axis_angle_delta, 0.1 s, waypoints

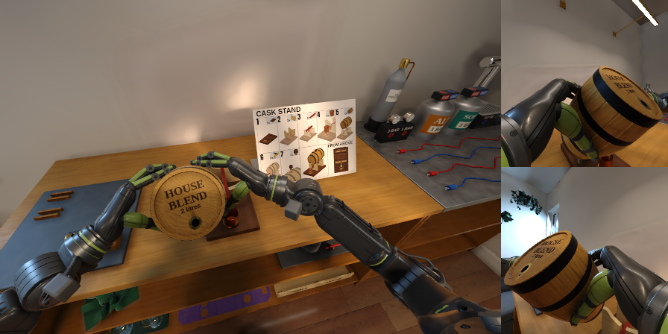R 416 2 245, 12 89 -44, 63 28 73, 96, tips 6 -25 117, 19 111 122, 3 108 125, -12 101 122, -28 100 105. L 406 77 247, 31 -87 -37, -66 8 -74, 96, tips 5 27 115, 19 -110 122, 4 -107 125, -13 -102 121, -28 -101 104. Base. Head -13 41. Camera 101 -27 571, 73 -17 -66, -23 -97 -1

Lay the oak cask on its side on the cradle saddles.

right position: -0.1 0.9 0.0; rotation: -0.05 0.34 0.94 0.3; thumb: 0.9 2.0 0.8; index: 0.2 -0.9 0.4; middle: 0.1 -0.4 0.2; ring: 0.0 0.0 0.0; little: 0.0 0.1 0.0
left position: 0.0 -0.3 0.2; rotation: -0.98 0.16 -0.08 0.9; thumb: 1.0 -2.2 1.0; index: 0.2 0.6 0.3; middle: 0.1 0.3 0.0; ring: 0.0 -0.1 0.0; little: 0.0 -0.1 0.0
base: 0.0 -0.1 -0.1
head: 0.8 0.0
